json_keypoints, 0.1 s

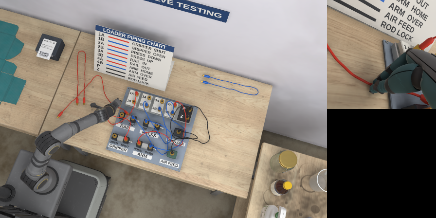R 550 -216 6, 8 15 -98, 88 -47 0, 0, tips 13 34 106, 14 45 106, 5 38 54. Base. Camera 42 -621 1957, 28 7 -96, 30 -95 2
{"arm": {"points": [539.7, -234.4, 124.6, 540.9, -211.4, 6.4, 558.6, -220.9, 6.4], "thumb": [12.6, 33.5, 106.1], "index": [13.6, 45.3, 106.0], "middle": [5.5, 37.5, 54.2]}, "base": [0.0, 0.0, 0.000]}

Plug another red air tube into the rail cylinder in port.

{"arm": {"points": [544.0, -220.7, 156.3, 545.7, -197.8, 38.1, 563.1, -207.5, 38.1], "thumb": [13.8, 47.1, 102.1], "index": [15.4, 33.5, 102.5], "middle": [5.5, 37.6, 54.1]}, "base": [0.0, -0.2, 0.000]}
